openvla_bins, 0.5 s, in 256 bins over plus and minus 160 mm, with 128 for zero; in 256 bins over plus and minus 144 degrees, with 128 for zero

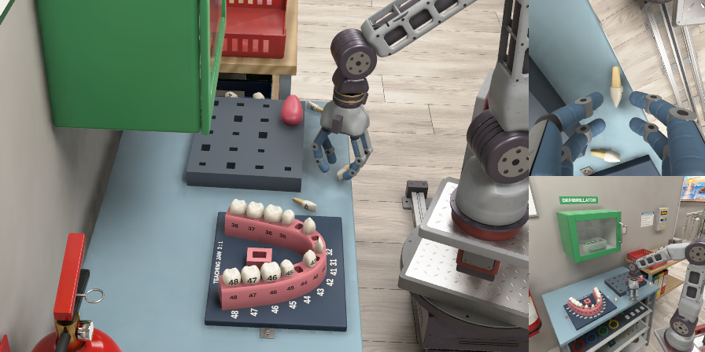R 154 -22 1796, -5 83 56, 88 30 -36, 30, tips 19 -23 147, 18 23 147, -18 23 147, -18 -23 146. Base. Camera 1100, 3 -80 -60

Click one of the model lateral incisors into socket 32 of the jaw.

127 143 139 128 128 128 32 128 133 128 128 122 128 128 122 129 128 137 128 128 128 128
